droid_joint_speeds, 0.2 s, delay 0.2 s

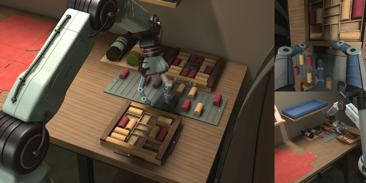R joints 16 48 74 -25 74 -51, 471 -253 69, -43 -32 -84, 57 63 -53, 68, tips 0 -42 146, 36 21 146, -36 21 146. Torso joints 292. Base. Camera -543 -395 915, 76 17 -62, 24 -97 3

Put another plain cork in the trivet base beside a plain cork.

[-0.05, 0.29, -0.56, -0.33, -0.07, -0.50, 0.52, 0.000, 0.000, 0.000, 0.000, 0.000, 0.000, 0.000, 0.000, 0.000, 0.000, 0.000, 0.000, 0.00]
